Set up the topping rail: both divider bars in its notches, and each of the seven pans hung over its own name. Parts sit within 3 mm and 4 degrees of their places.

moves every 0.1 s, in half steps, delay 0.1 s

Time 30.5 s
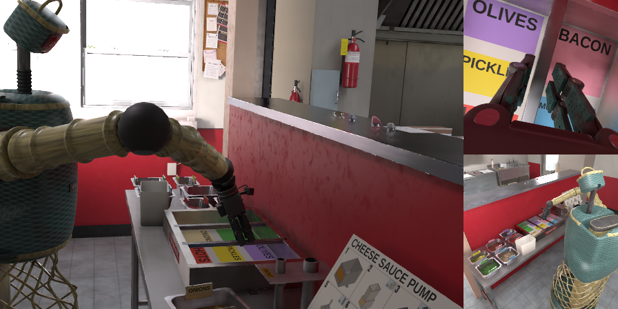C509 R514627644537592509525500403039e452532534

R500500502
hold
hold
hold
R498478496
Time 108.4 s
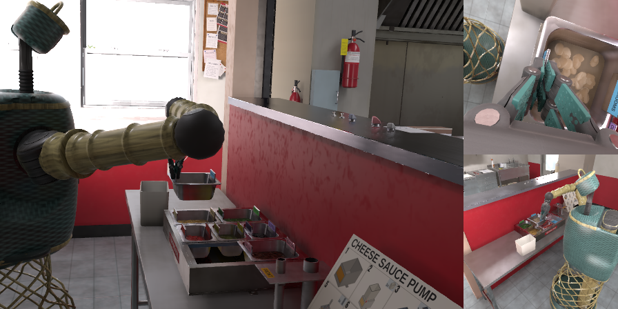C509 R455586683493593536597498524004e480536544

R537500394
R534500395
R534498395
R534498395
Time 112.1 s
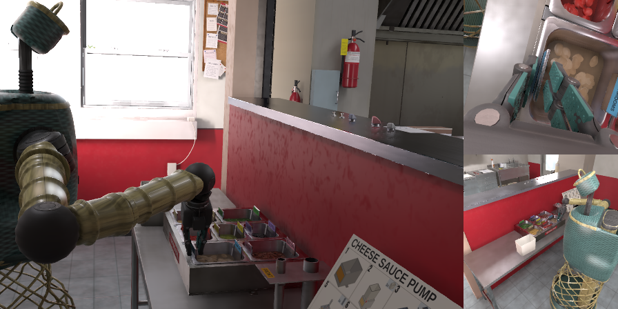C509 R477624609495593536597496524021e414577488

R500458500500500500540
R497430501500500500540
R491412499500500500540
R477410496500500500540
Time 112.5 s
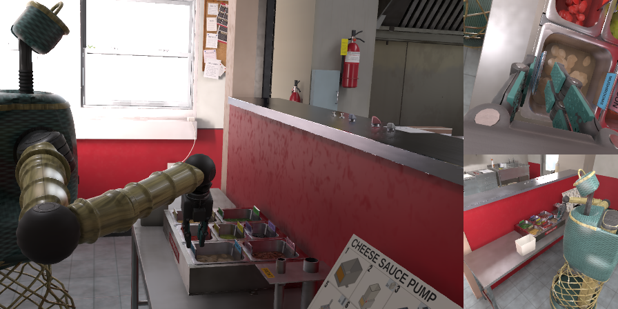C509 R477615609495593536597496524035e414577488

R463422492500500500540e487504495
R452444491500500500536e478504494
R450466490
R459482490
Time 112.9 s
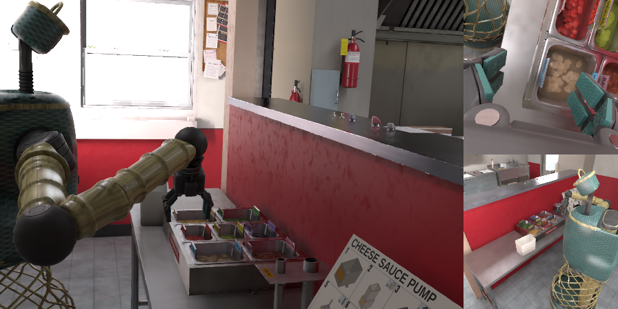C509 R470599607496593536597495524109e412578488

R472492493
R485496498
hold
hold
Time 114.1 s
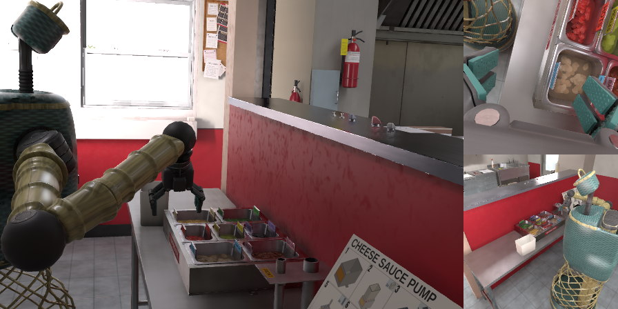C509 R463597606496593536597495524112e408581487

done
